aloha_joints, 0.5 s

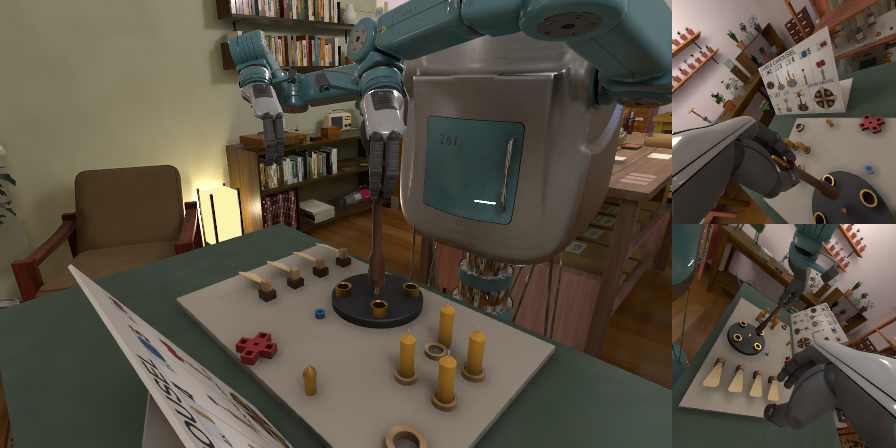R joints 58 73 -35 120 103 -76 -22, 407 -268 230, 0 0 -100, 42 91 0, 35, tips 15 22 124, 21 72 125, 4 72 125. L joints 115 1 -98 102 88 -112 151, 418 19 224, 0 0 -100, -58 -82 0, 10, tips 16 -34 124, 24 -60 126, 6 -58 125. Torso joints 299. Base. Camera 842 392 382, -63 -69 -36, -74 68 -2
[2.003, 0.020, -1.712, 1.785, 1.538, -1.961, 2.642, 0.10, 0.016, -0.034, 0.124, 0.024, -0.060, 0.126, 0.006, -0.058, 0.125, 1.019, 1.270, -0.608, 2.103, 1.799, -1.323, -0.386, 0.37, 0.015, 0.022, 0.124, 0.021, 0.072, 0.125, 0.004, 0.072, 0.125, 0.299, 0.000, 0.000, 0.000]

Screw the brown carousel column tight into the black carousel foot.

[1.982, -0.048, -1.720, 1.798, 1.564, -1.953, 2.732, 0.00, 0.017, -0.050, 0.118, 0.022, -0.049, 0.122, 0.006, -0.051, 0.122, 1.014, 1.270, -0.605, 2.103, 1.798, -1.322, -0.387, 0.37, 0.015, 0.021, 0.125, 0.021, 0.071, 0.126, 0.004, 0.072, 0.125, 0.299, 0.000, 0.000, 0.000]
